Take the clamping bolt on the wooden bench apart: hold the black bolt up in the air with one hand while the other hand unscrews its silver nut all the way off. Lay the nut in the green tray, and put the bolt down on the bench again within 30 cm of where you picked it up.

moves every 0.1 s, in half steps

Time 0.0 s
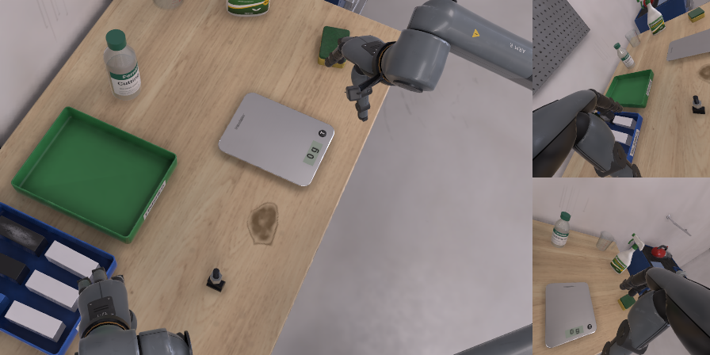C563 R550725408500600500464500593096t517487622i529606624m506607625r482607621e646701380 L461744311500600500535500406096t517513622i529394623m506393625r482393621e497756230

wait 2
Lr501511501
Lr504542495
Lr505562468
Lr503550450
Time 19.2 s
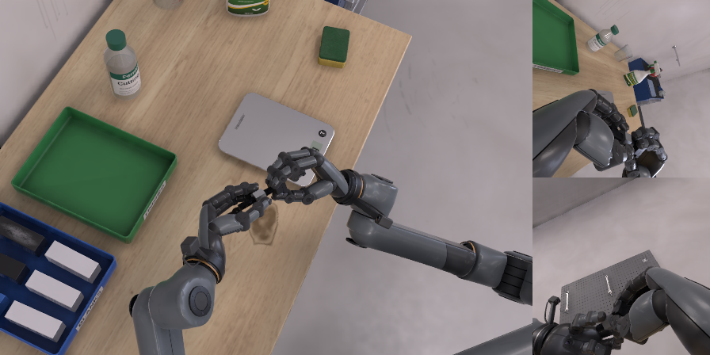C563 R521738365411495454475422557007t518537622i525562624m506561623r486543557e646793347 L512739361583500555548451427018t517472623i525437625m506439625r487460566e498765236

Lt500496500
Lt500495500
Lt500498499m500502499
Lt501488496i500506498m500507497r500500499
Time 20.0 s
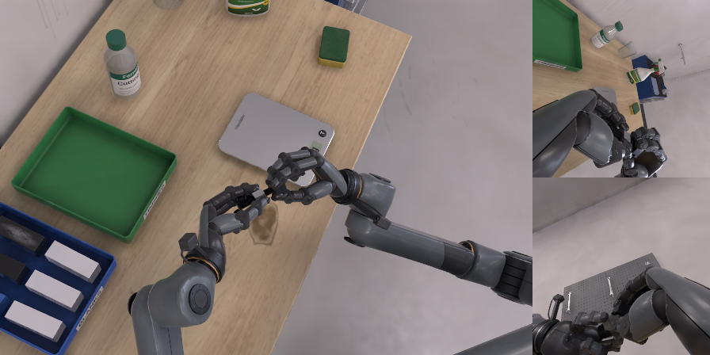C563 R521738364412494454477418553007t518537622i525562624m506560622r486543557e645793347 L512739361584500555546445430012t516466623i525438624m506437625r487460563e497763236

R503498501516500510500 L497500499486500490500r500500497
R503498501516500510500 L497500499486500490500t505473489i499512496r500500497
R503498501514500510500 L500500500484500490500
R503498501514500510500 L499500498484500490500t508473489m500516493r500499497
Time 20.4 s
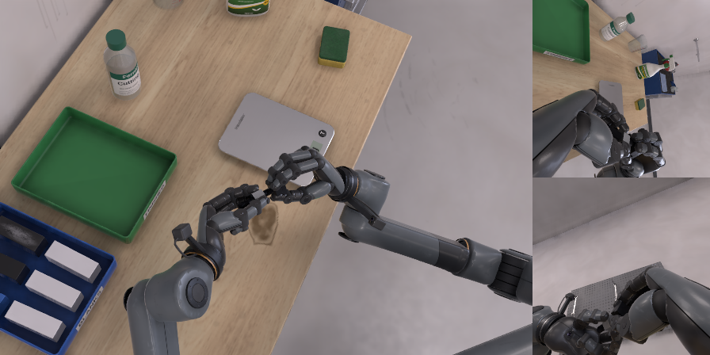C563 R521739364412493453483412544007t519537622i525562624m506559622r486543557e643792347 L512739361584500555541435436012t513466623i525439624m506437625r487460559e494759237

R503498501516500510500 L499500498484500490500
R503498501516500512500 L497500499484500490500
R503500501514502512500t500522491m500494497 L497500499484500490500t510473489m500515493r500499499
R501498502514502510500 L499500498484500490500
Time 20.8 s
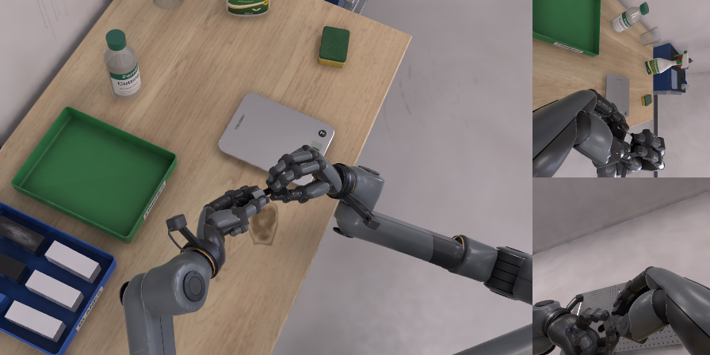C563 R520739364412491453490407535007t519537622i525562624m506560622r486543557e641791348 L512739360584500555537426444010t514466623i525438624m506441623r487458557e492755237

R503500501516500510500 L500498500486500490500i499513495m500510495r500499499
R503500501516498510500 L500498500486500490500
R503500501514500510500 L498500501487500492500
R503500501511500507500t499521491i499484494 L497500499490500495500t511473488
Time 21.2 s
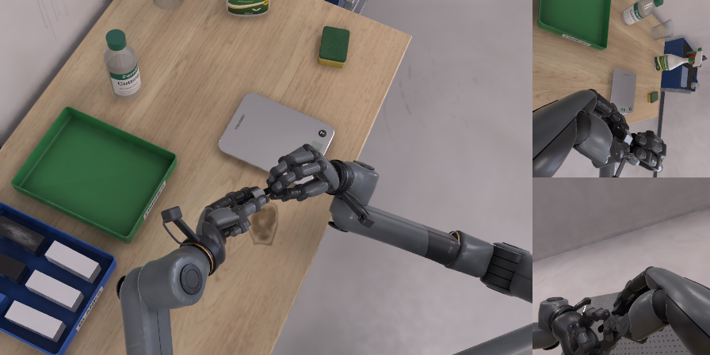C563 R521739365413491452496404526007t519537622i525563624m506559622r486543557e639789350 L512739361584500555532419451010t513466623i525438624m506441623r486458556e491751239

L497498499
hold
hold
R502500499506500505500 L497500499494500495500t513473488i499514495
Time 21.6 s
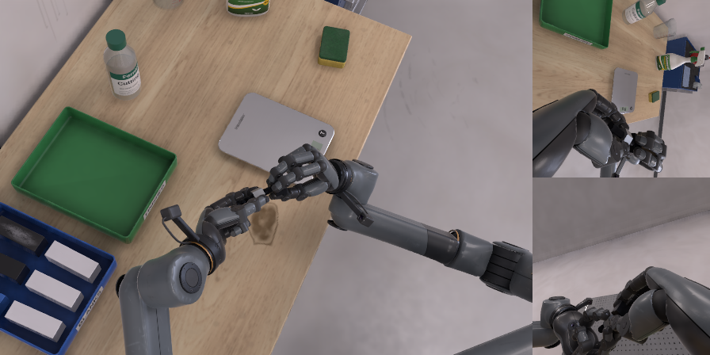C563 R520738365413491452497403524007t519537622i525563624m506559622r486543557e639789350 L512739361584500555531418452009t513465622i525438624m506441623r486458556e490750239

R502500499511500507500 L497500499489500493500
R503500501513500508500 L498500501487500492500
R503500501513500508500 L498498501486500490500
R503500501513498508500 L498498501486498490500
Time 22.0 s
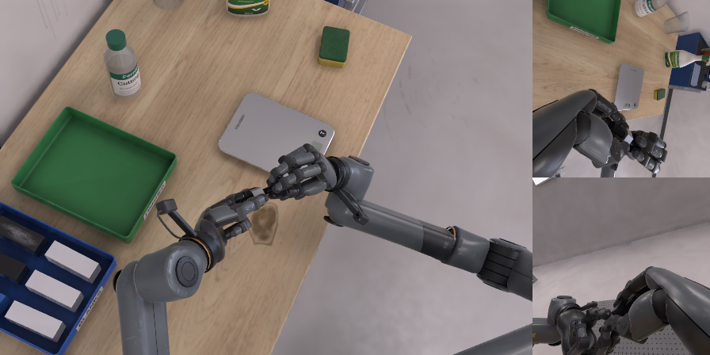C563 R520739365413490451503401516007t519537622i525563624m506559622r486543557e637787351 L512739361584499555526412460009t513465622i525436624m506442623r486458556e489747240

R504500501516498510500 L497498499487498492500t514474488i499516494m500508496
R504500499516500510500 L497498499487500492500
R502498499513500508500t498521491m500495498 L498500501487500492500
L498500501492500494500t510475489i498519493m500503499
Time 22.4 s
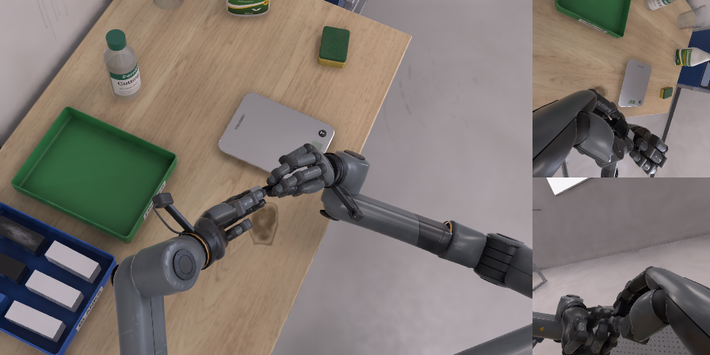C563 R520739365414489450508401507007t514537622i525561624m506561623r486543557e635785353 L512739361583500555521408468006t521464622i525434625m506449620r486458556e488744241

R504498499503498503500i499486494m500491497 Lt506475489m500498502
hold
Rt505520492i499487495
R504498499501500502500 L497500499497500499500t504475489
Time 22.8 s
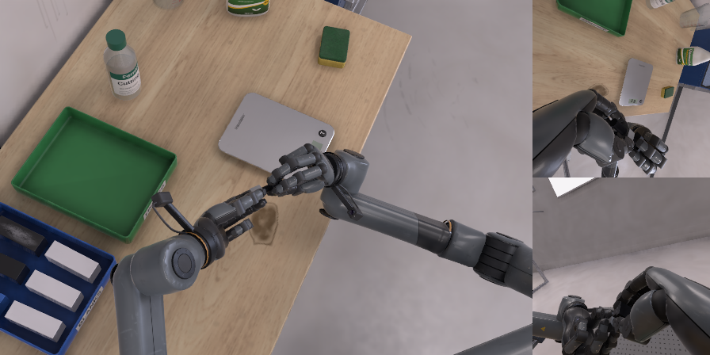C563 R520739365414489450509401506007t514537622i525560623m506562623r486543557e635785353 L512739360583500555520407468007t521464623i525434625m506447621r486458556e488744241

R502498499506500505500 L497500499494500495500
R502498499511498507500 L498500501489500493500
R503498501514498510500 L500500500487500492500
R503498501514500510500 L499500498487500492500t504475489
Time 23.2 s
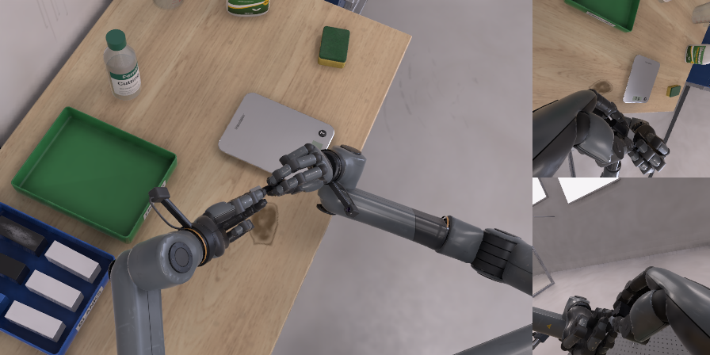C563 R520739365415489449514401498007t515537622i525561624m506561623r486543557e633783354 L512739360584500555516404476007t520464622i525435625m506447622r486458556e487741242

R502496499514500510500t505521491 L499498498486500490500e495480506
R504498499514498510500 L499498498486500490500
R502498499514498510500 L499500498487500492500
R503498501514500510500 L499500498487500492500
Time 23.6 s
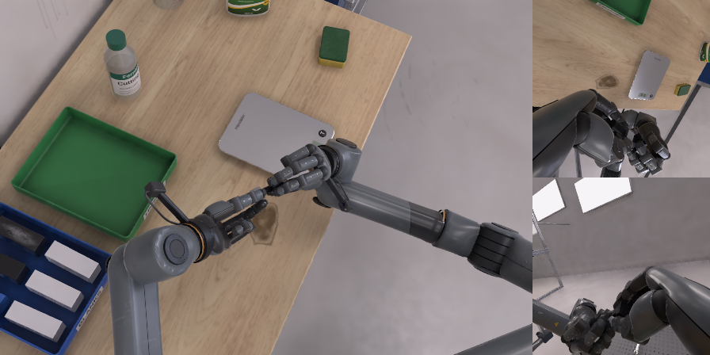C563 R520739365415489448520403489007t515537622i525561624m506561623r486543557e631780356 L512739360583500555510402485007t519464622i525435624m506447622r486458556e486737244

R503498501 L499500498492500494500t504475489i498520492m500498501
hold
hold
R503498501519498515500 L500500500481500487500
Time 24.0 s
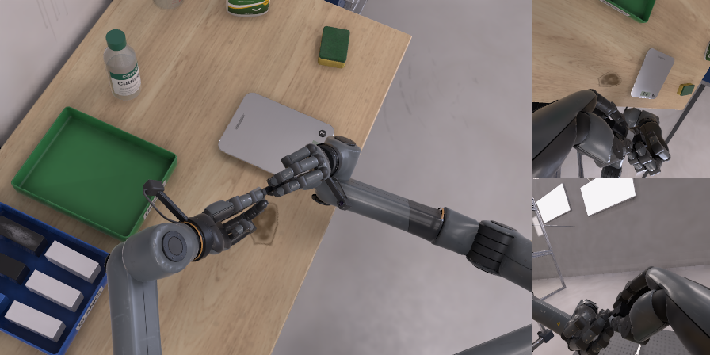C563 R520739365415489448522404485007t515537622i525561624m506561623r486543557e630780357 L512739360583500555508401488007t518464622i525435624m506446622r486458556e485736244

R501500502543498530500 L501500502460500473500
R497500505566500544500 L497500503450500468500
R495500506582500554500 L495500504449500466500
R497496503588498558500t505521492 L496496501449500464500
